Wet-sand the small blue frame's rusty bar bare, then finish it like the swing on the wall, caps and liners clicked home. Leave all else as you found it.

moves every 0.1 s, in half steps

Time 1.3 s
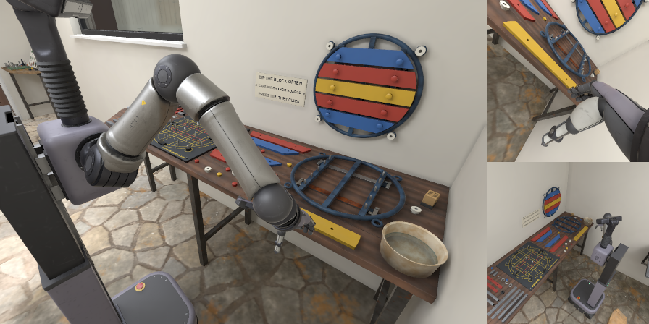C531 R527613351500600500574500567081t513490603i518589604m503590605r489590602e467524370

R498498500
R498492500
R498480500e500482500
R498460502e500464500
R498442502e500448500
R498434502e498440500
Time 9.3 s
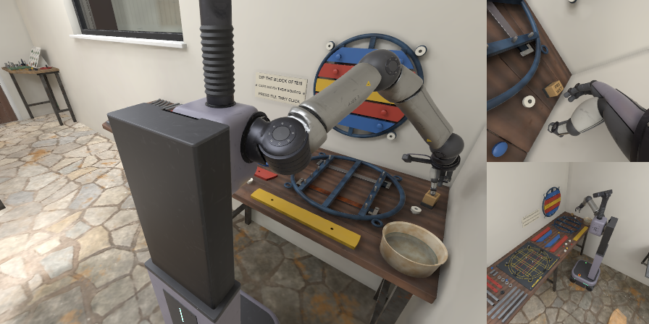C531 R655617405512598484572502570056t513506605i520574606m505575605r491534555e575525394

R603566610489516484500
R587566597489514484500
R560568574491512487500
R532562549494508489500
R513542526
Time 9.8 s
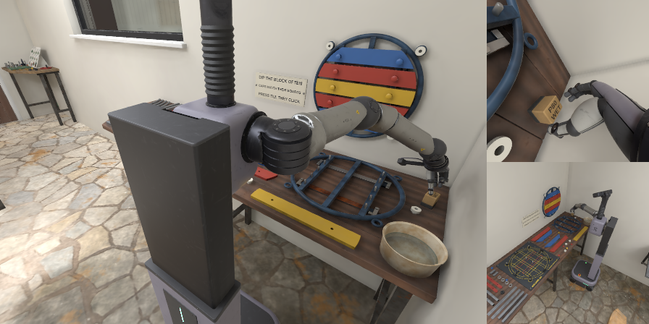C531 R669630420518595476578501563058t513504605i520575605m505575605r491534556e578554405

hold
hold
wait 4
R498496498
R495496497
hold
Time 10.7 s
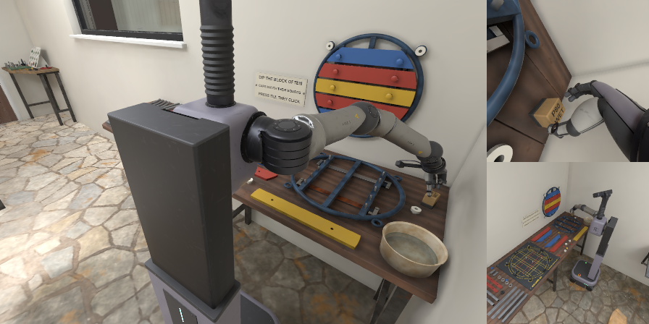C531 R670631421519595476578500563058t513504605i520575605m505575605r491534556e578557405

hold
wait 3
Re508494488
Re512486479
Re516482476
Re524472465
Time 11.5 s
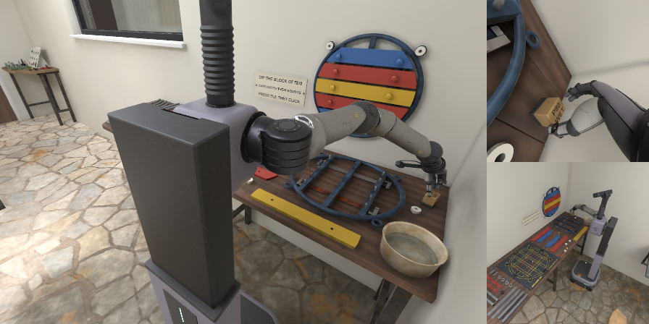C531 R669632420519595476578500563058t513504605i520575605m505575605r491534556e578556404

Re525470460
Re520478466
R498494502500500500500e517486470
R498496500e513490473
Re511492475
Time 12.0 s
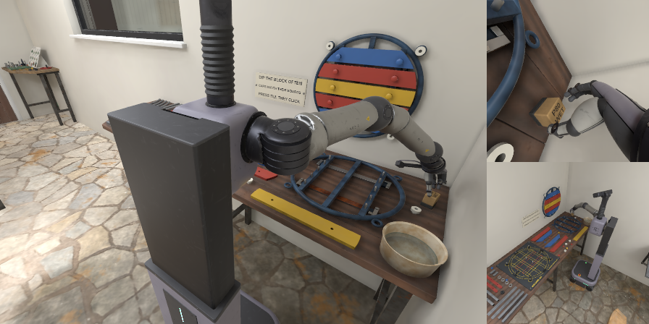C531 R669631421519595476578500562058t513504605i520575605m505575605r491534556e582552398

hold
hold
hold
hold
hold
hold
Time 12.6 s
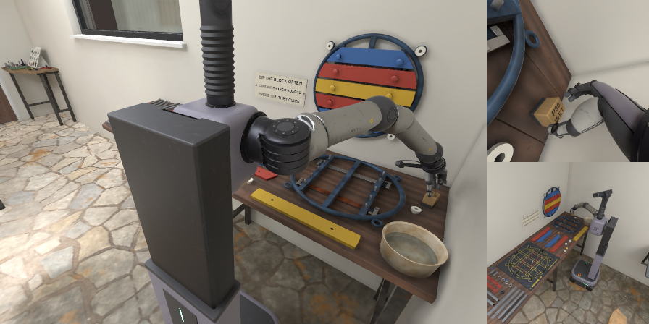C531 R669631421519595476578500562058t513504605i520575605m505575605r491534556e583551396

R496512501
R496526501
R496538501
R498540498t500504500i500496500m500496500
R498538498t500511500i500489500m500488500
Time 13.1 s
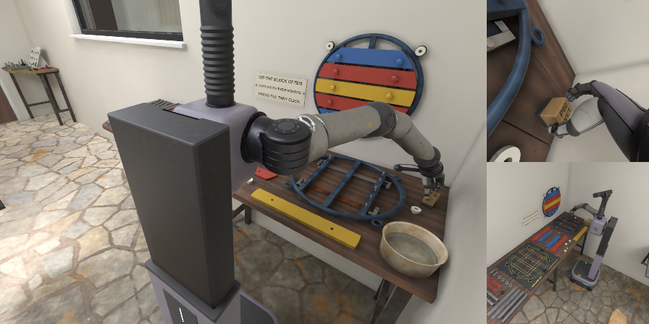C531 R669636421519595476578500562057t513505605i520574605m505574605r491534556e583555396

R498532498t500511500i500489500
R496522501t500510499i500496500m500496499r500500499
R496514499500498500500t502524495i499491498m500491497r500500497
Rt504538487i499483496m499484494
Rt505539486i499480496m499481494
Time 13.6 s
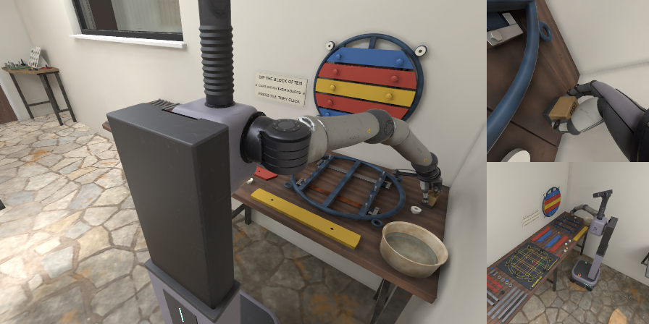C531 R669640420519595476578500563040t512514604i519566605m505566605r491534554e583559395

Rt505540484i498478495m499478493r500500498
R498506500500500500500r500500498
Rt505539485m500479494r500500498
R500504500t505535488i499481496m500482495r500500498
R500500500t504530491i500484497m500485496r500500498
R498492500t504524494i500487498m500488497r500501498
R498464500t503520496i500490499m500490498r500501498
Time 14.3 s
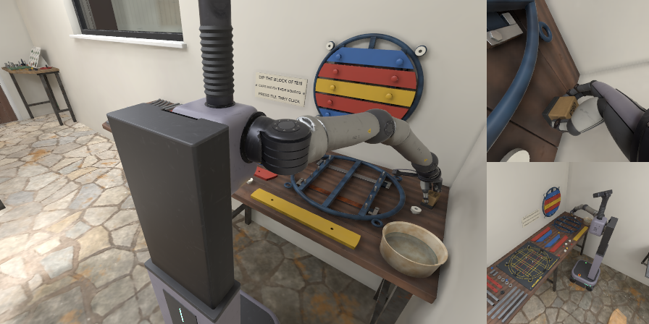C531 R669640420519595476578500563040t512513604i520566605m505566605r491534549e583559395

R496430499t502517497i499491499m500492499r500501498
R486398491t501516498i499491499
R473386475500498500500t501520496i499489498m500490497r500501499
R447410447500496500500t502529492i499485497m500486496
R421442420500492500500t503536488i499481496m499482495
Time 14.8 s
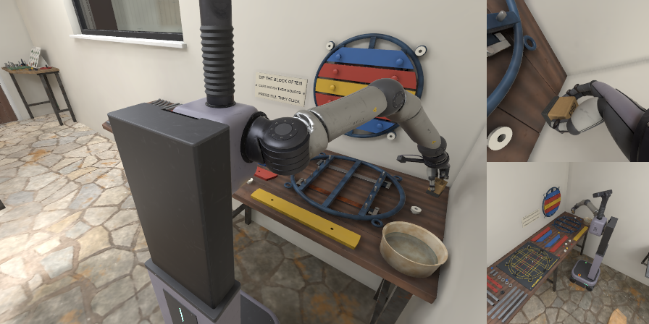C531 R665623416520595476577500564040t513513605i520566605m506566605r491536547e582540393

R394472399500490500500t504540485i498480495m499481494
R376488388500486500500t504539485
R367496384500486500500t504537487i498481496m500482494
R363500383500486502500t503532490i499483497m500484496
R364500382498486502500t502527493i499486498m500487497
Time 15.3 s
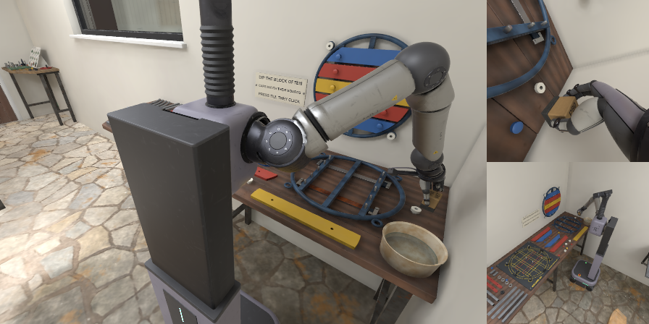C531 R642620393523595478571499570040t513513605i520566605m505566605r491536547e579519367

R364502382498486502500t501521495i499489498m500490497
R369502383498486502500t500515497i500492499m500492498e448466374
R373504386500488502500t500511498i500494499m500494498e448462421
R389502402500490502500t500513498i500493499m500493499e455462466
R411500420500492502500t501522495i499489498m499489497e467466498
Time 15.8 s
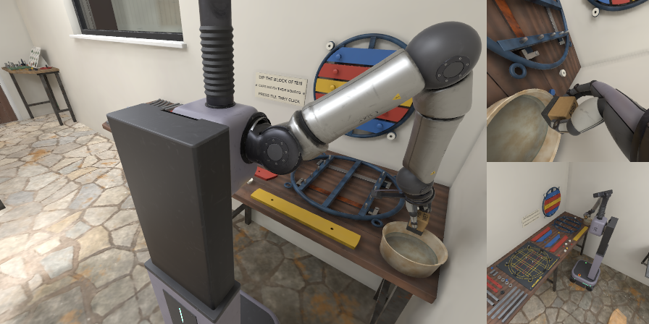C531 R618621371524595480565499576041t513512604i520566605m506566605r491536547e570511346

R441498450t503534489i498483496m499484495e481476506
Rt504541484i498479495m499480493e491488506
Rt504541484i498479495m499480493
R495500497t504541484i498478495m499479493
Rt504538486i498480495m500480494
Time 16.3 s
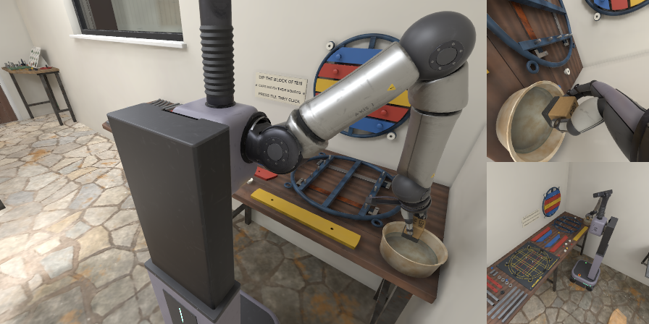C531 R613621367524595481564499577040t513514604i519566605m505566605r491536547e567508347

Rt503533489i499482496m500483495
Rt502526493i500486498m500487497
Rt501520496i500490499m500490498r500501499
R500500500t501515497i499492499m500492498
Rt500513498i499493499m500493498
R500500502i499492499m499492498
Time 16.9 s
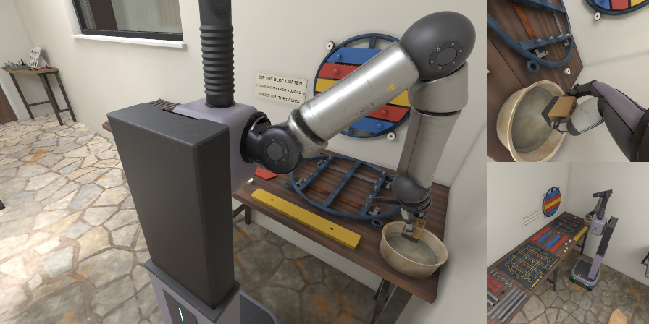C531 R613621367524595481564500577041t513512604i520566605m506566605r491537546e567508347

R500500502t501521496i499489498m499489497r500499501
Rt503533490i499483496m499484495
Rt505542484i498478495m500479493
Rt505543483
hold
R498510500t504538486i498481495m499481494
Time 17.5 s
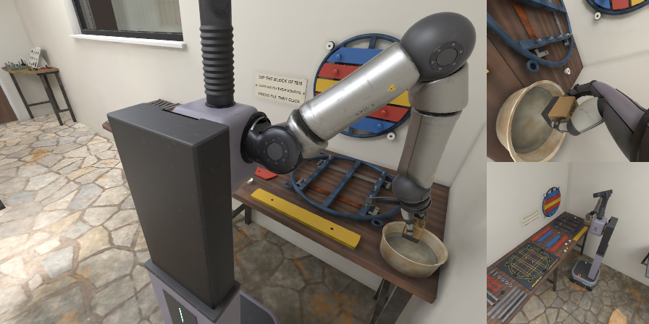C531 R613621367524595481564500577040t512513604i520565605m506565605r491536547e568508347

R498532500t503532490i499483496m499484495e532524528
R500558500t502525494i499487498m499488497r500501499e552544549
R500580502t502518497i499491499m499491498e567564562
R498582502t501514498i499493499m499493499e563570553
R498564502t501511498i499495499m499495499
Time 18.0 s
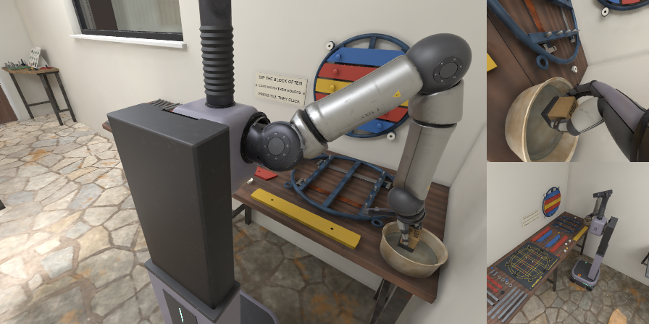C531 R614632367524595480564500577041t513512605i520566605m506566605r491537546e577517355

R496526501t501513498i500494499m500494499
R496478501t502522496i499490499m500490498r500499501
R496440501t503534490i499483497m500484495r500499502
R498418500t505542483i498478494m499479492r500499501e451432528
R500418510t504542483i498477494m499478492e449434551
